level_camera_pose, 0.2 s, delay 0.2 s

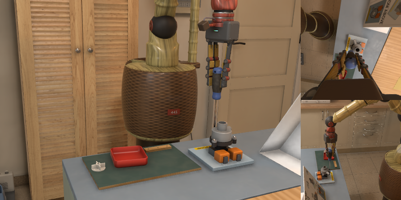R 216 197 1008, 0 100 0, 63 0 -78, 30. Base. Camera 445, 0 26 97, 100 -2 0
R554549502500600500563500422030 B500500500

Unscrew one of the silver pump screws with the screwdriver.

R554549501499600501473500404021
